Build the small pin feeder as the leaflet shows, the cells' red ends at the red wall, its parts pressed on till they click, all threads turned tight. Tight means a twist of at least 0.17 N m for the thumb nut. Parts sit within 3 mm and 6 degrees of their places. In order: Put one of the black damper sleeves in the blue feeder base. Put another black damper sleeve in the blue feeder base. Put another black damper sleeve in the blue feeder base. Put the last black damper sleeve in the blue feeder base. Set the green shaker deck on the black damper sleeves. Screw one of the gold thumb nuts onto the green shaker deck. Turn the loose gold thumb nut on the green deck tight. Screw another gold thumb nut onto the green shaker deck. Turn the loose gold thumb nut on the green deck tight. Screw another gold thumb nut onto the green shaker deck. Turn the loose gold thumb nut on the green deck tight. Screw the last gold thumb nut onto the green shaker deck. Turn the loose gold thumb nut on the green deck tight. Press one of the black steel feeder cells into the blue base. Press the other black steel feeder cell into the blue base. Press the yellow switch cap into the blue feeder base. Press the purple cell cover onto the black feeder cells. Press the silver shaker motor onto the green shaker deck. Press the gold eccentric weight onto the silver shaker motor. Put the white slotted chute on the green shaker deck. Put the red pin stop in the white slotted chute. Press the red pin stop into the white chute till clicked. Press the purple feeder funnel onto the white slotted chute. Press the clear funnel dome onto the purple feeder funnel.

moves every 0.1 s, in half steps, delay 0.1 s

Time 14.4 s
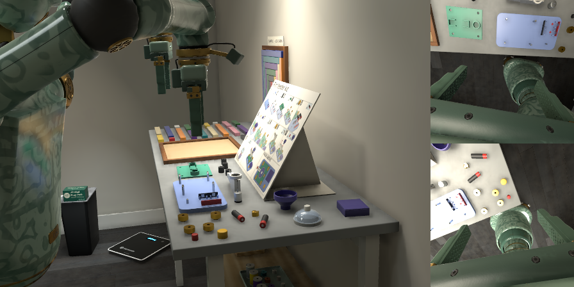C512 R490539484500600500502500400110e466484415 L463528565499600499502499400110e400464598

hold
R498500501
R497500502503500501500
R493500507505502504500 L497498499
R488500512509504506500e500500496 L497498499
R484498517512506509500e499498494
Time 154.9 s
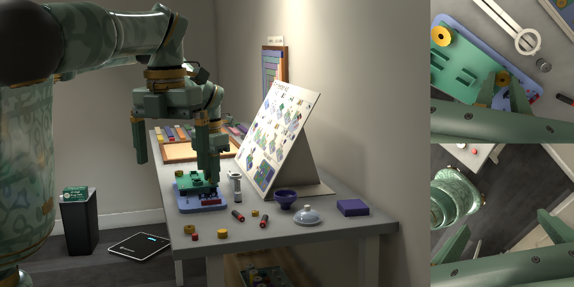C512 R481545441500600500590500456110e452492375 L493586542500600500540500408023e449499591

L502502499500610500500
L502502499502610499500e498514504
L502502499502610499500
L501502497500612500500
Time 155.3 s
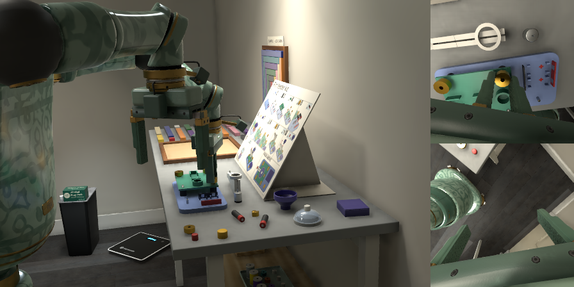C512 R481545441500600500590500456110e452492375 L493586542500600500460500408023e448503593

L501502497500612500500
L501502497500610500500
L500502496502610499500
L500504496502610499500
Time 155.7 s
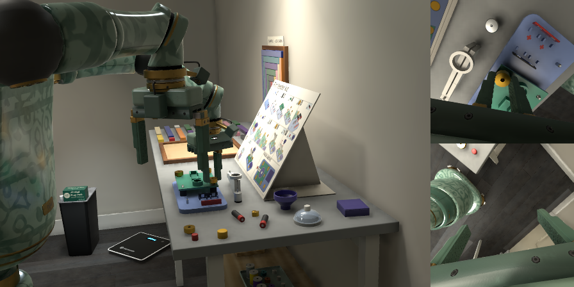C512 R481545441500600500590500456110e452492375 L493586543500600500405500468023e447507594

L499504494500612500500e500512500
L497504495500612500500
L497504495500610500500
L497504495498610501500
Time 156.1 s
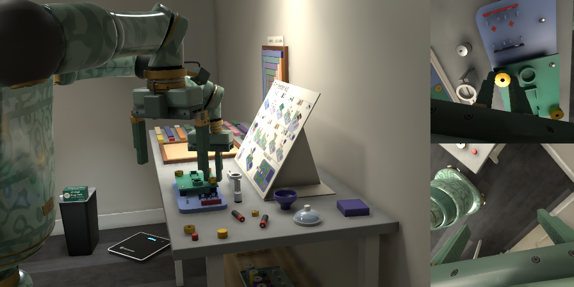C512 R482545441500600500590500456110e452492375 L494586542501600500413501549023e447510595

L495504496499612503500
L495504496501612502500
L493504497501610502500
L493504497499610503500e499512498
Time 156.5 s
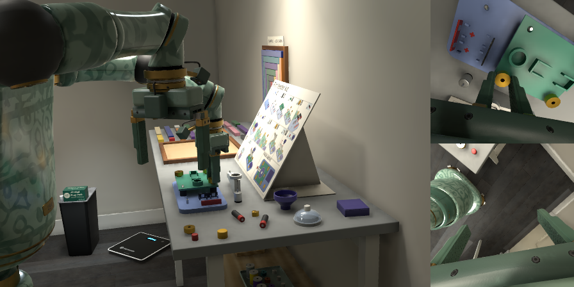C512 R482545441500600500590500456110e452492375 L494586542501600500477500597023e446513595

L492504498499612503500
L493504500499612503500
L493504500501610502500
L496504500501602502500
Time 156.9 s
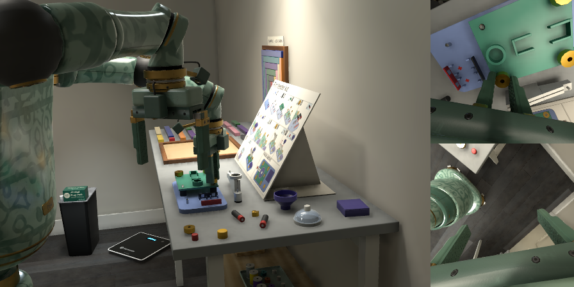C512 R481545441500600500590500456110e452492375 L493586542500600500557500582022e445516595

L496504500501564502500
L496504500501524502500
hold
hold
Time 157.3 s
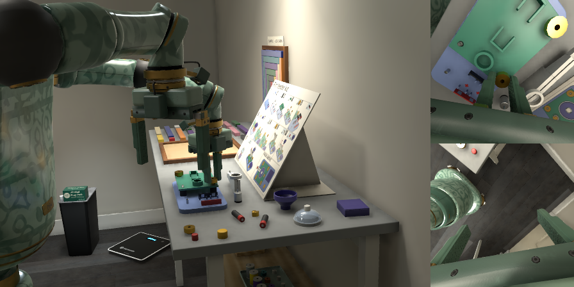C512 R481545441500600500590500456110e452492375 L493586542500600500578500563022e445517595

L496504500501488502510
L496504500500470500506
L497502499500434500500e503486501
L500498500500400500500
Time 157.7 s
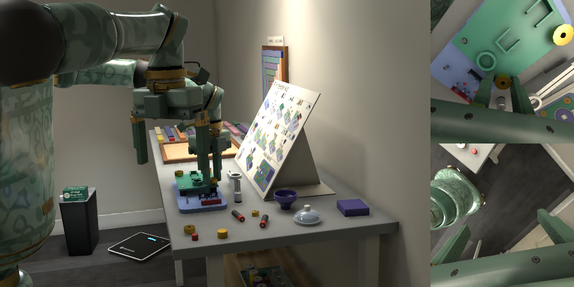C512 R481545441500600500590500456110e452492375 L493586542500600500559500581028e445516595

L500498500500384500500
L499498498500380500500
L499498498499380498500
L500498500499382498500
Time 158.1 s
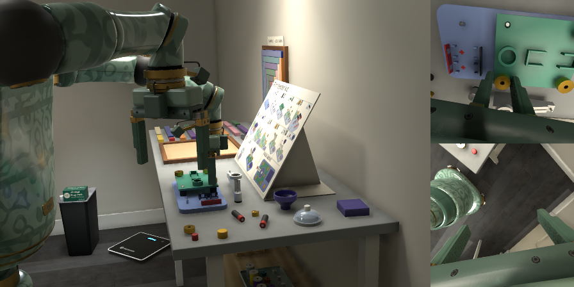C512 R481545441500600500590500456110e452492375 L493586542500600500474500597028e446513595

L498500501500382500500e503480498
L500498500500382500500
L499498498500382500500
L499498498499382498500
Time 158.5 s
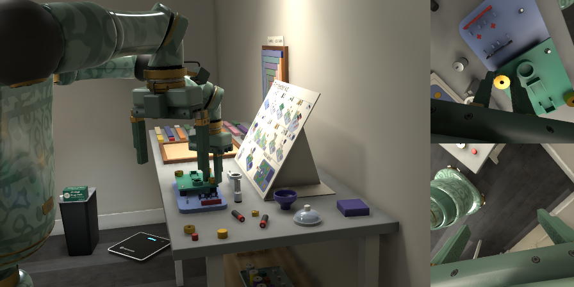C512 R481545441500600500590500456110e452492375 L493586542500600500409500541028e447510594

L499498498499382498500
L498498497498382501500e507480493
L499500498498380501500
L499498498500380500500
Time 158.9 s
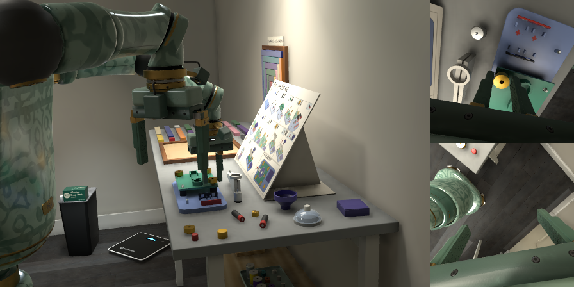C512 R481545441500600500590500456110e452492375 L493586542500600500411500454028e448506593

L499498498500382500500
L498498501499382498500
L498498501499382498500
L499498498498382501500e506476491
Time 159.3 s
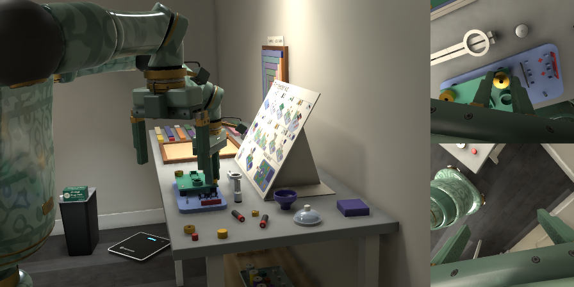C512 R481545441500600500590500456110e452492375 L493586542501600501481501402028e449503592

L499498498498380501500
L500498500500380500500
L499498498500382500500
L499498498499382498500
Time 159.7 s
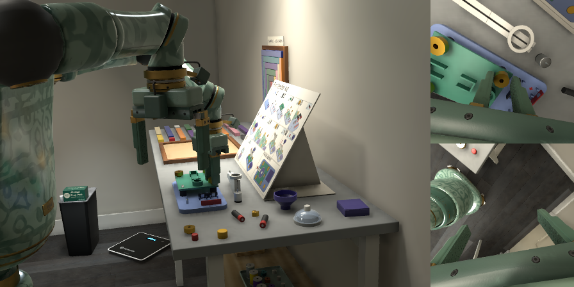C512 R481545441500600500590500456110e452492375 L493586542499600500565501424028e450498590

L500498500499382498500
L498500501500390500500e506476487
L498500497500432500500
L499498498500476500500
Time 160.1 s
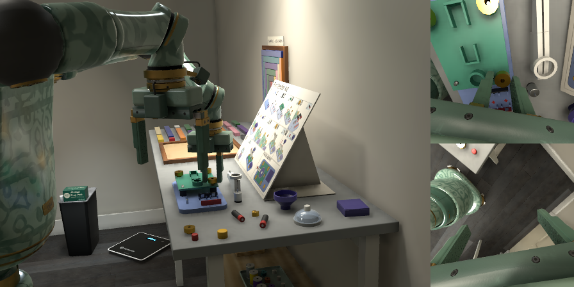C512 R481545441500600500590500456110e452492375 L493586542500600501599500487028e451493588

hold
hold
L498500501500512500472
L497500499500530500500
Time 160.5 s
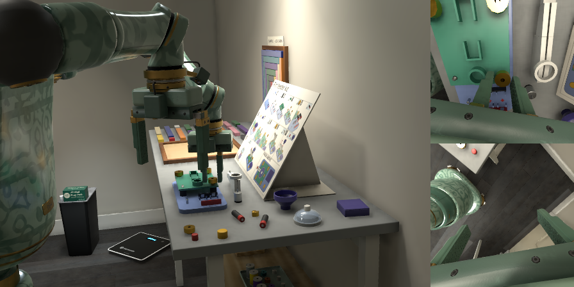C512 R481545441500600500590500456110e452492375 L493586542500600500599501486023e451494588

L500500500500568500500
L500500500500602500500
L500502500500616500500
L500502500500618500500
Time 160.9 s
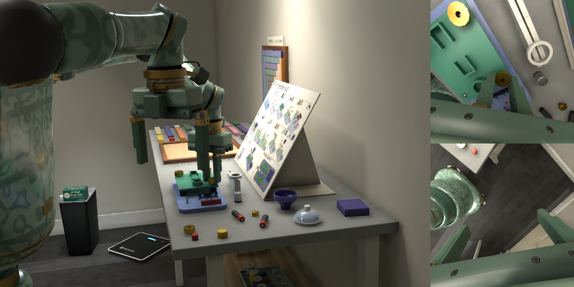C512 R481545441500600500590500456110e452492375 L493586542500600500569500428023e450498590

L502502499500618500500
L502502499502620499500e499516503
L502502499502620499500
L502502496500620500500
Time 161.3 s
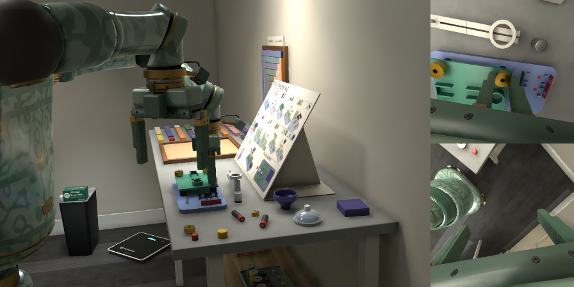C512 R481545441500600500590500456110e452492375 L493586542500600501487501401023e449501592

L501502497500620500500
L501502497500618500500
L500502496500618500500
L500502496500620500500
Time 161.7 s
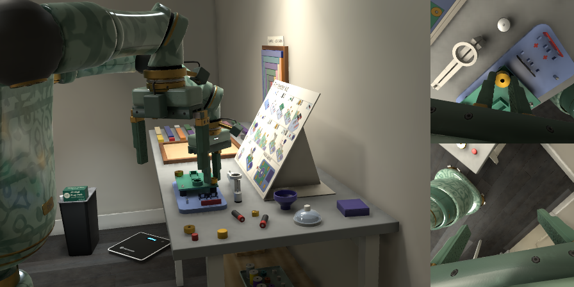C512 R481545441500600500590500456110e452492375 L493586542501600500414501448022e448506594

L499502494500620500500
L499502494498620501500e500514500
L499502494499620503500
L497504495501620502500
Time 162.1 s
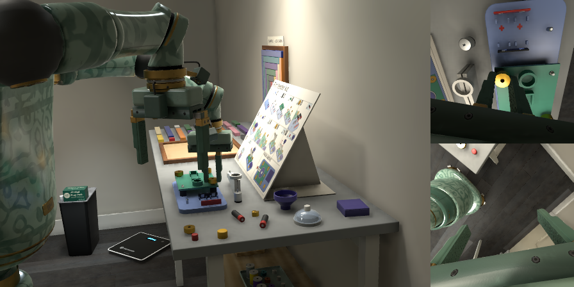C512 R481545441500600500590500456110e452492375 L493586542500600500406500535022e447509594

L497504495500620500500
L495504496499620503500
L495504496499618503500
L495504496501618502500e497512499
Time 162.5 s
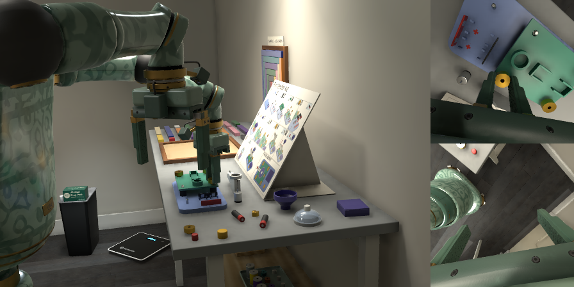C512 R482545441500600500590500456110e452492375 L494586542500600500469500595022e446513595

L493504497501620502500
L493504497501620502500
L495504499501620502500
L495504499501612502500
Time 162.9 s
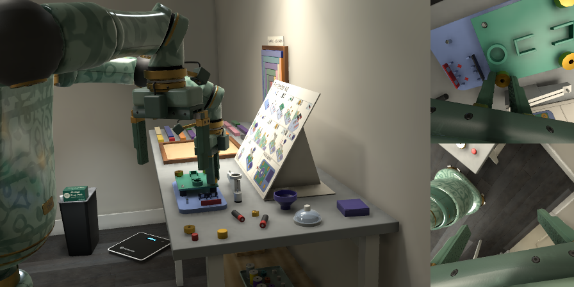C512 R482545441500600500590500456110e452492375 L494586542500600499555500584022e445516595

L493504500501570502500
hold
L496504500501504502500
hold
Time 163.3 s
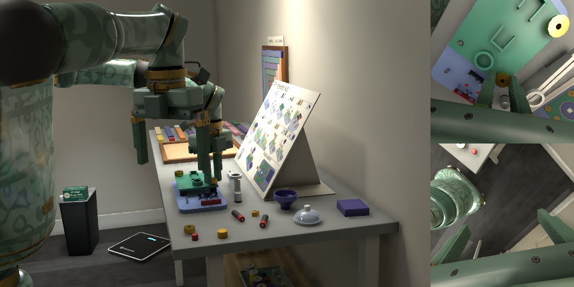C512 R481545441500600500590500456110e452492375 L494586541500600500578500563022e445518595

hold
L494504501501500502510
L494504501501500502506
hold
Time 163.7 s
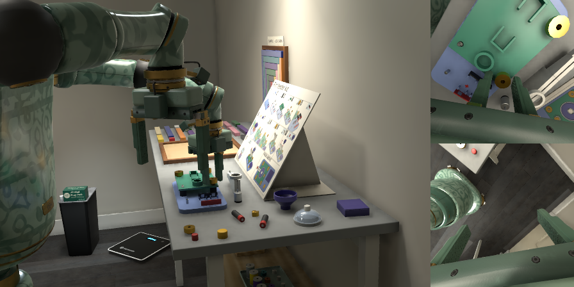C512 R481545441500600500590500456110e452492375 L493587542500600500578500563032e445518595

hold
L500498500500498500500
L500498500500488500500
L500498500500470500500
L499500498500434500500e504486500
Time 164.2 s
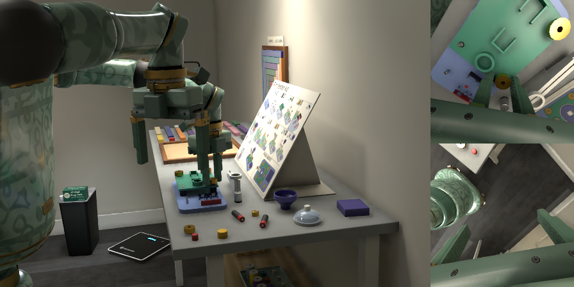C512 R481545441500600500590500456110e452492375 L493587542499600500573500568028e445517595

L499498498499400498500
L500498500499386498500
L500498500500382500500
L499498498500380500500
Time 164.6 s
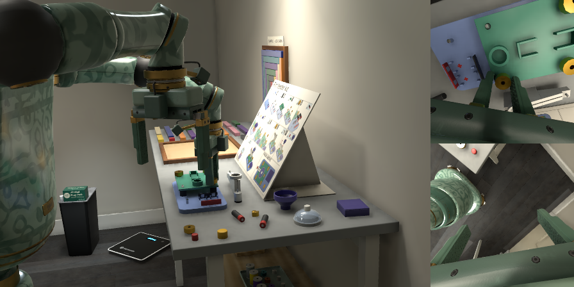C512 R481545441500600500590500456110e452492375 L493587542500600499508501600028e446514595

L499498498500382500500
L498500501500382500500e503480498
L498498501500382500500
L500498500499382498500
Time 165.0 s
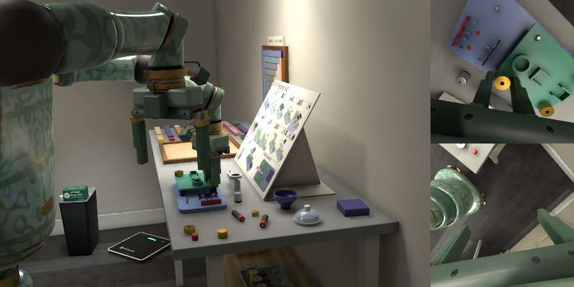C512 R481545441500600500590500456110e452492375 L493587542500600500427500569028e447511594

L499498498499380498500
L499500498500380500500
L499498498500382500500e507480493
L499498498500382500500
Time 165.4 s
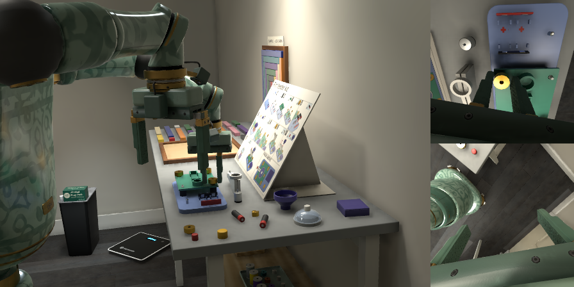C512 R481545441500600500590500456110e452492375 L493587542501600500401501485028e448507594

L499498498497382499500
L500498500497382499500
L498498501500382500500
L500498500500382500500e508476490
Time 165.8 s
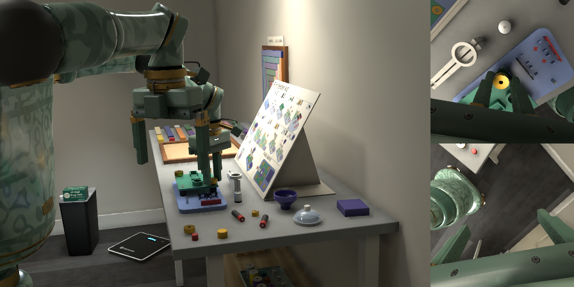C512 R481545441500600500590500456110e452492375 L493586542501600500449500414028e449504593

L499500498500380500500
L499498498498380501500
L498498501497382499500
L497498499499382498500
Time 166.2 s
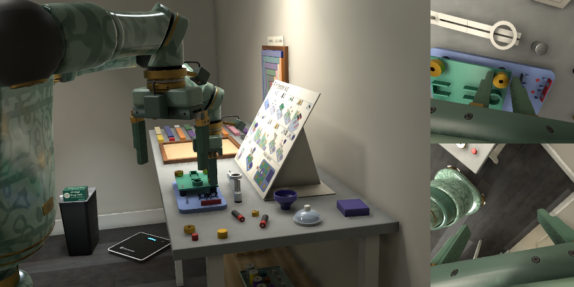C512 R481545441500600500590500456110e452492375 L493586542500600500536500407028e450499591

L499498498500382500500e508474486
L499498498500382500500
L500498500500390500500
L499500498498430501500
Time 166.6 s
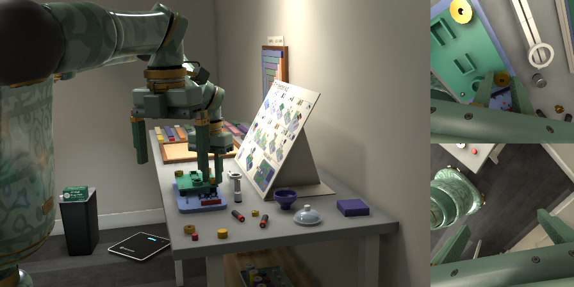C512 R481545441500600500590500456110e452492375 L493586542500600501595500469028e451494588

hold
L500498500
hold
L498498501501500497472
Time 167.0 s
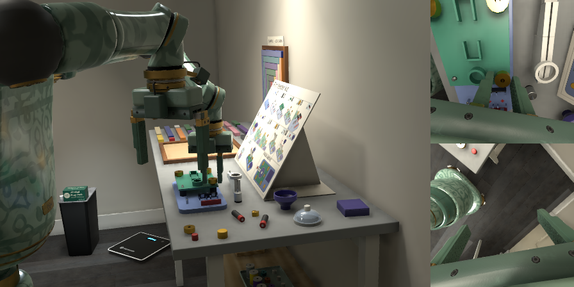C512 R481545441500600500590500456110e452492375 L493586542499600500599501489028e451494588

hold
L499498498500500500500
hold
L499498498500502500500
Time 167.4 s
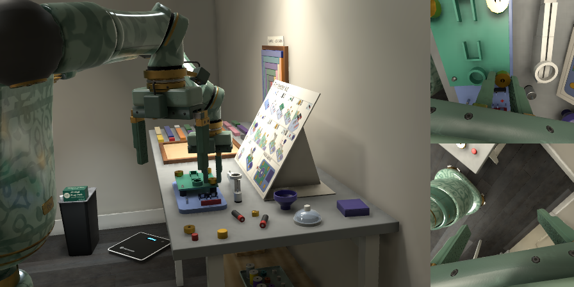C512 R481545441500600500590500456110e452492375 L493586542500600500599500489023e451494588

L499498498500512500500
L497500499500530500500
L498502501500562500500
L500504500501592502500
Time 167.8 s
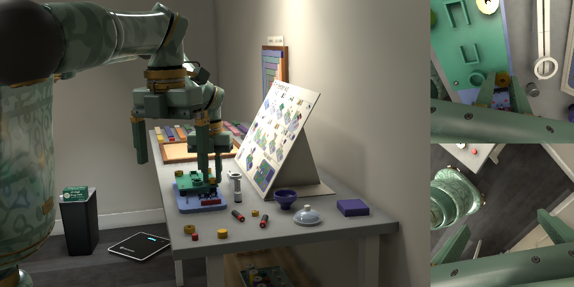C512 R481545441500600500590500456110e452492375 L493586542500600500594500465023e451495589

L500506500501606502500
L500508500500610500500
L500508500500610500500
L502508499500610500500
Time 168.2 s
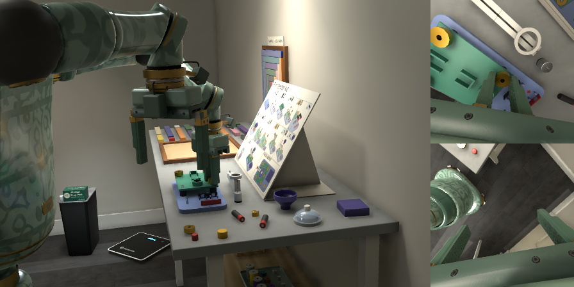C512 R481545441500600500590500456110e452492375 L493586542500600500539500408023e450500591

L502508499500610500500e499516503
L502508499500610500500
L501508497500610500500
L501508497500610500500
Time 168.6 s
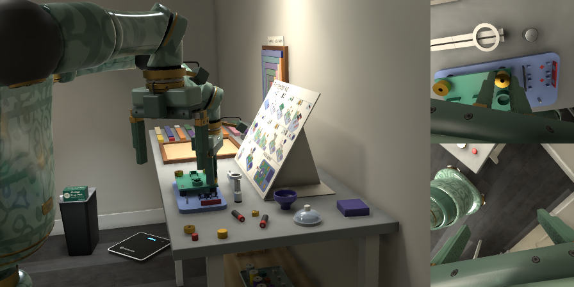C512 R481545441500600500590500456110e452492375 L493586542500600501459501409022e449503593

L501508497500610500500
L500508496500610500500
L500508496501610502500
L500508496501610502500
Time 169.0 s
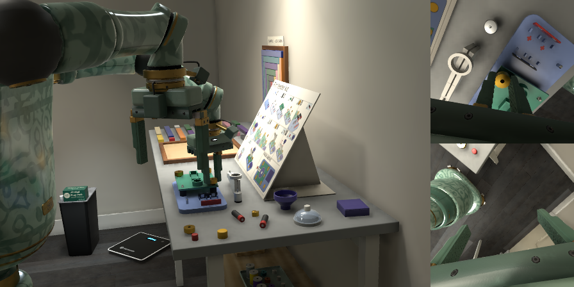C512 R481545441500600500590500456110e452492375 L493586542501600500405501469022e448507594

L498508497500610500500e498514501
L498508497498610501500
L498508497499610503500
L497508495501610502500
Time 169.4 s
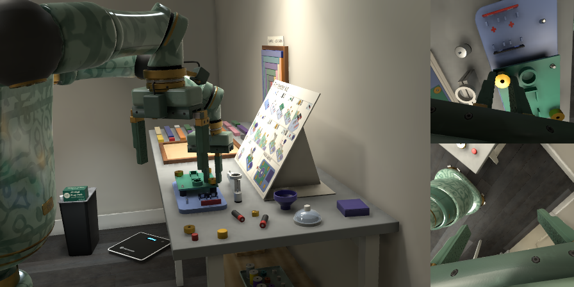C512 R481545441500600500590500456110e452492375 L493586542500600500413500549022e447510594

L497508495500610500500
L495508496498608501500
L496508498499594503500
L496508498499580503500
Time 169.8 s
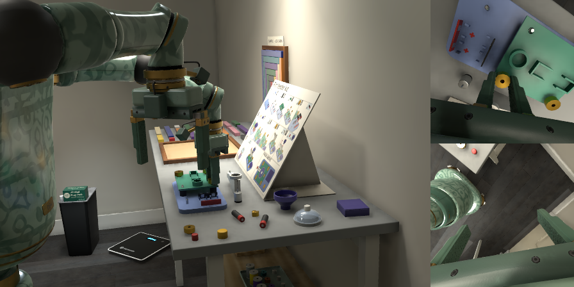C512 R481545441500600500590500456110e452492375 L494587542501600500472500596022e446514595

L496508498501572502500e501506497
L495508499501572502500
L495508499501572502500
L495508499501568502500
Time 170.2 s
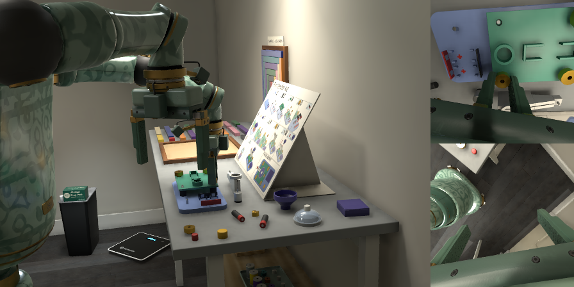C512 R481545441500600500590500456110e452492375 L494587542500600500524500597022e446515595

L495508499499546503500
hold
hold
hold
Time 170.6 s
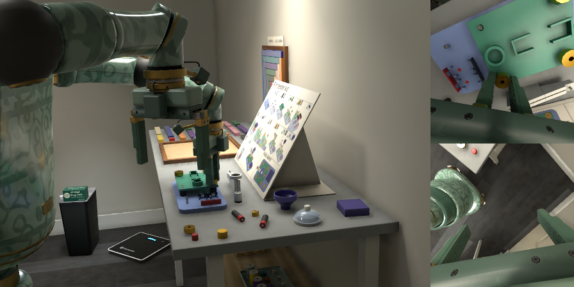C512 R481545441500600500590500456110e452492375 L493587542500600500541500591023e446516595

L497508499500504500510
L497508499500504500506
hold
hold
L497490499
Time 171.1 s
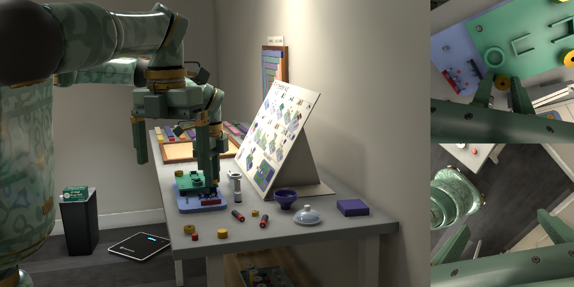C512 R481545441500600500590500456110e452492375 L493588542500600500543500590029e446516595

L497472499
L497462483500482500500
L493466458500454500500
L488478435500430500500
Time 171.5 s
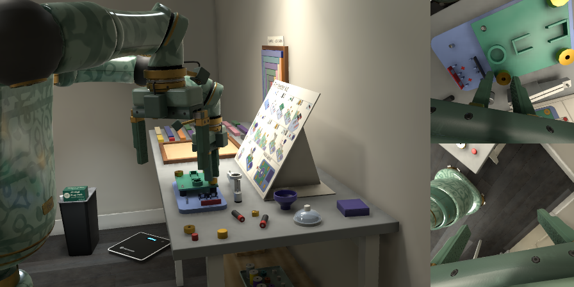C512 R481545441500600500590500456110e452492375 L492582539500600500533500594029e447512593

L486492420500414500500e538476455
L484500413500404500500
L483502412498400501500
L482504410497400499500
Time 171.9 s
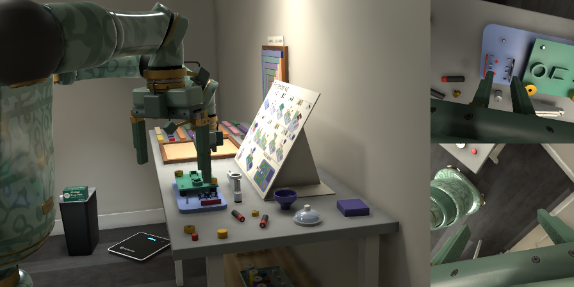C512 R481545441500600500590500456110e452492375 L489580522500600500468500595029e456508582

L482504410499402498500
L485502411500402500500
L485502411498400501500
L484504416497406499500
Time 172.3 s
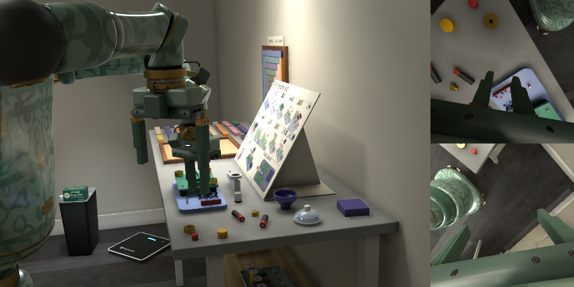C512 R481545441500600500590500456110e452492375 L485582502500600500412500548029e463504566

L483512426500414500500e519482427
L488514442500430500500
L493514462499452498500
L496510482497472499500
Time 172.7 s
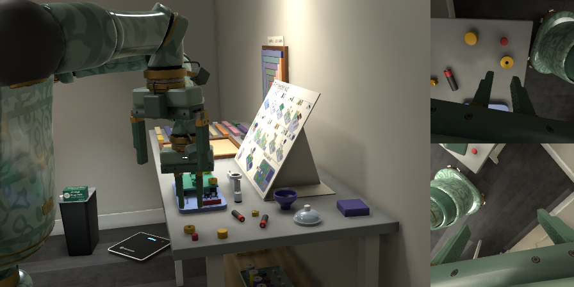C512 R481545441500600500590500456110e452492375 L482584488500600501400500491029e466502553

L497506495
L499502498500498500500
hold
hold
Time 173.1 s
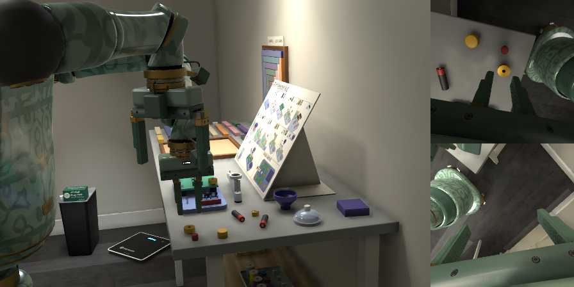C512 R481545441500600500590500456110e452492375 L482586486500600500401500483029e466502552

L497510499500500500511
L496522500
L495532499
L497538499
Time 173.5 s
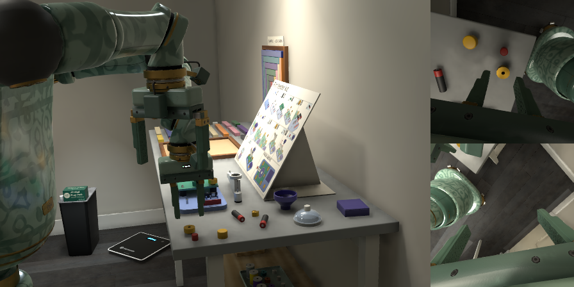C512 R481545441500600500590500456110e452492375 L481589486500600500401500483040e466505551

L497534499
L498524501
L498512501
hold
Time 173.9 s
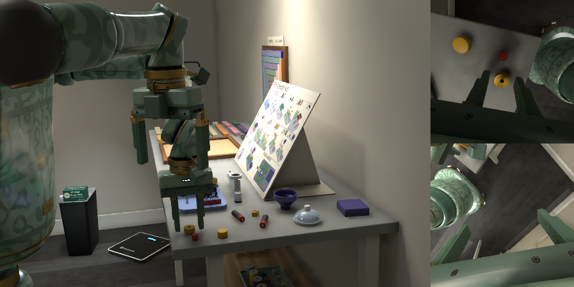C512 R481545441500600500590500456110e452492375 L481596486500600500401500483040e466509550

hold
L499500498500500500460
hold
hold
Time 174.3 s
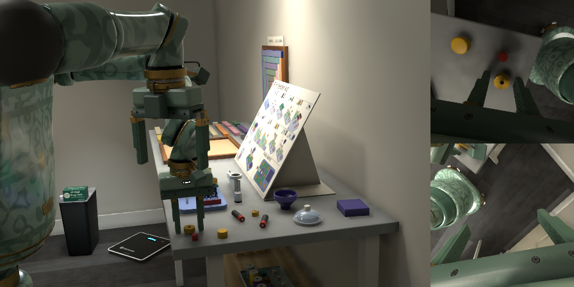C512 R481545441500600500590500456110e452492375 L481596486500600500401500483024e466509550

L498498501
L498494501
L498478501
L499462505500492500500
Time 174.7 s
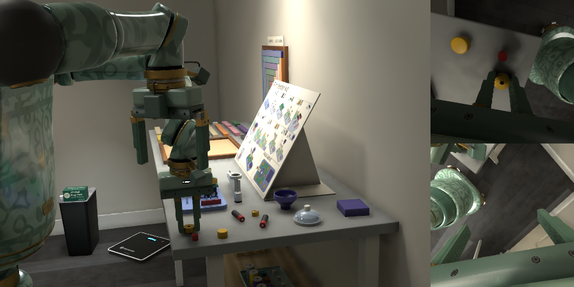C512 R481545441500600500590500456110e452492375 L481594486500600500401500483024e466508551

L495454526500464500500
L491456550500434500500
L488466568498414501500
L487476578498402501500
